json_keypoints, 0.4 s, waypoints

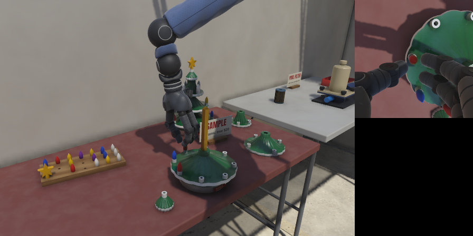R 572 -577 854, -18 -3 -98, -87 47 14, 17, tips 0 -20 176, 15 19 178, -15 19 178. Base. Camera 337 239 1268, 28 -89 -37, -95 -30 0
{"arm": {"points": [593.8, -573.5, 971.5, 588.2, -585.8, 850.9, 556.2, -568.5, 856.2], "thumb": [0.0, -20.4, 176.3], "index": [15.2, 19.0, 177.7], "middle": [-15.2, 18.6, 177.6]}, "base": [0.0, 0.0, 0.000]}

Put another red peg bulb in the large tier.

{"arm": {"points": [639.1, -549.3, 1005.4, 634.1, -562.1, 884.6, 600.3, -543.9, 890.3], "thumb": [0.0, -21.4, 176.8], "index": [15.2, 19.4, 177.8], "middle": [-15.2, 19.8, 177.9]}, "base": [0.1, 0.0, 0.001]}
